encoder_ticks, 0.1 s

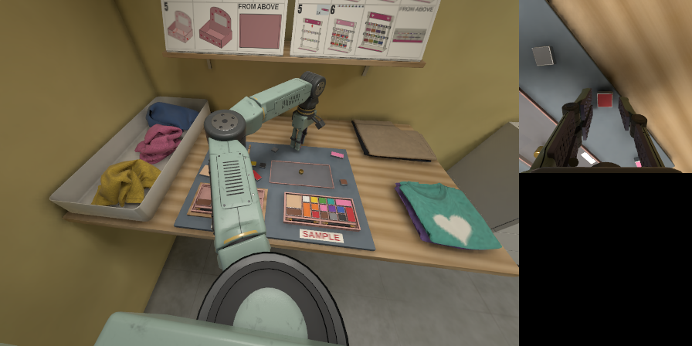R joints -27 98 92 70 82 91 85, 848 -86 849, 0 0 -100, 80 -61 0, 38. Torso joints 617. Base. Camera 233 10 1343, 64 8 -76, 13 -99 0
1738,3160,3090,2844,2984,3084,3012,38,617,0,0,2048

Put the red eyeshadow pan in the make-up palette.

1737,3153,3094,2844,2985,3081,3009,38,618,0,0,2048
